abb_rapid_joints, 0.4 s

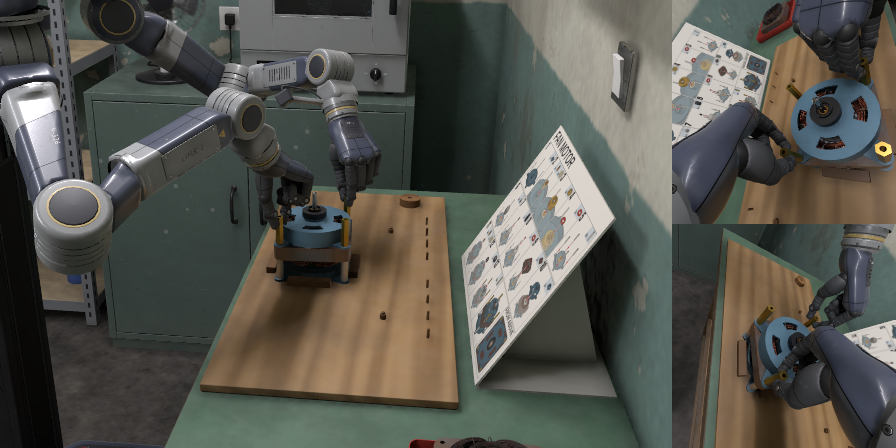R joints 47 57 -84 108 63 -68 -5, 437 -59 127, 0 -1 -100, 51 86 0, 0, tips 15 36 124, 16 58 125, 7 44 67, -10 40 59, -21 40 54. L joints 31 56 -65 82 65 -72 -23, 541 57 127, 0 1 -100, -49 87 1, 0, tips 15 -36 124, 16 -58 125, 7 -44 68, -10 -40 60, -21 -40 54. Torso joints 645. Base. Camera 635 -1278 643, -8 92 -39, 100 9 2
T_ROB_R: MoveAbsJ [47.2,57.4,-84.0,107.6,62.5,-67.6,-4.7], vmax, fine, tool0;
T_ROB_R: g_MoveTo 0.0;
T_ROB_R: Set_thumb [14.7,36.4,123.6];
T_ROB_R: Set_index [15.8,58.3,125.1];
T_ROB_R: Set_middle [6.8,43.7,67.0];
T_ROB_R: Set_ring [-9.7,40.4,59.0];
T_ROB_R: Set_little [-20.9,39.5,53.8];
T_ROB_L: MoveAbsJ [30.6,56.1,-64.6,82.3,64.9,-72.0,-22.7], vmax, fine, tool0;
T_ROB_L: g_MoveTo 0.0;
T_ROB_L: Set_thumb [15.2,-36.3,123.6];
T_ROB_L: Set_index [15.8,-57.9,125.1];
T_ROB_L: Set_middle [6.5,-43.6,67.6];
T_ROB_L: Set_ring [-9.5,-40.2,59.8];
T_ROB_L: Set_little [-21.1,-39.9,54.4];
Set_torso [644.5];
Set_base [0.0,0.0,0.0];

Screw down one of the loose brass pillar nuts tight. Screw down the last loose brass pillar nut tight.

T_ROB_R: MoveAbsJ [36.9,48.4,-84.3,116.5,21.8,-89.8,52.5], vmax, fine, tool0;
T_ROB_R: Set_thumb [17.0,50.3,118.9];
T_ROB_R: Set_index [18.4,43.9,119.5];
T_ROB_R: Set_middle [6.8,43.8,63.5];
T_ROB_R: Set_ring [-9.6,41.7,56.5];
T_ROB_R: Set_little [-20.8,40.1,52.0];
T_ROB_L: MoveAbsJ [18.1,66.6,-61.5,54.0,90.5,-89.9,-78.2], vmax, fine, tool0;
T_ROB_L: g_MoveTo 0.5;
T_ROB_L: Set_thumb [16.7,-50.9,118.6];
T_ROB_L: Set_index [18.5,-42.0,119.1];
T_ROB_L: Set_middle [6.5,-43.6,64.1];
T_ROB_L: Set_ring [-9.5,-41.1,57.3];
T_ROB_L: Set_little [-21.1,-40.9,52.1];
Set_base [0.0,-0.1,0.0];
